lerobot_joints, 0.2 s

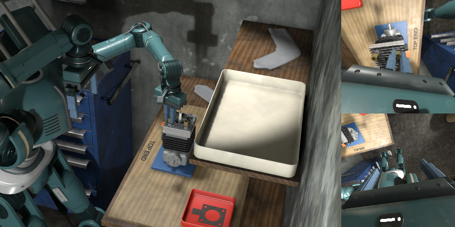R joints 164 32 -117 89 -31 110 -128, 311 -166 527, 0 0 -100, 0 -100 0, 110. L joints 106 51 -97 107 -79 92 125, 442 223 220, 1 0 -100, -94 35 -1, 13. Torso joints 421. Base. Camera 799 -1071 1240, -21 77 -60, 96 29 3
{"right_j1.pos": 163.9, "right_j2.pos": 32.0, "right_j3.pos": -117.1, "right_j4.pos": 88.8, "right_j5.pos": -30.7, "right_j6.pos": 110.1, "right_j7.pos": -127.7, "right_grip.pos": 100, "left_j1.pos": 105.9, "left_j2.pos": 51.2, "left_j3.pos": -96.9, "left_j4.pos": 106.6, "left_j5.pos": -79.1, "left_j6.pos": 92.0, "left_j7.pos": 124.8, "left_grip.pos": 12, "t1.pos": 421.5, "forward.pos": 0.0, "left.pos": 0.0, "turn_left.pos": 0.0}

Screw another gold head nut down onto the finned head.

{"right_j1.pos": 164.0, "right_j2.pos": 32.1, "right_j3.pos": -117.1, "right_j4.pos": 88.8, "right_j5.pos": -30.7, "right_j6.pos": 110.1, "right_j7.pos": -127.6, "right_grip.pos": 100, "left_j1.pos": 104.1, "left_j2.pos": 51.6, "left_j3.pos": -94.6, "left_j4.pos": 107.0, "left_j5.pos": -80.0, "left_j6.pos": 92.8, "left_j7.pos": 97.0, "left_grip.pos": 0, "t1.pos": 421.5, "forward.pos": 0.0, "left.pos": -0.1, "turn_left.pos": 0.0}
